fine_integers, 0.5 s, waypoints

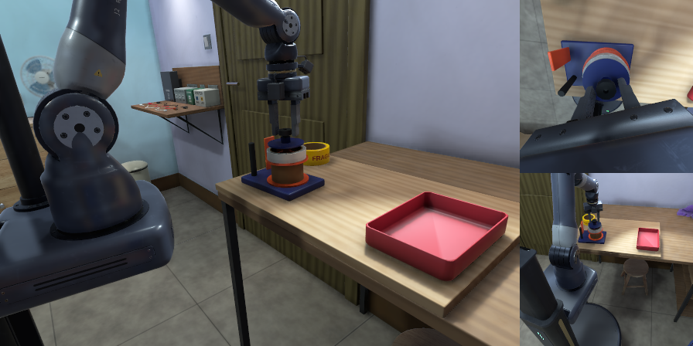R 478 58 964, 0 0 -100, 56 -83 0, 41. Base. Camera 118 -603 1134, 37 86 -34, 90 -42 -8
47809,5770,96434,-29994,-9259,-42,4102,0,0,0

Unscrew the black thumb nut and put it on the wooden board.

47792,5819,96510,-30008,-9247,-37,102,-5,11,2
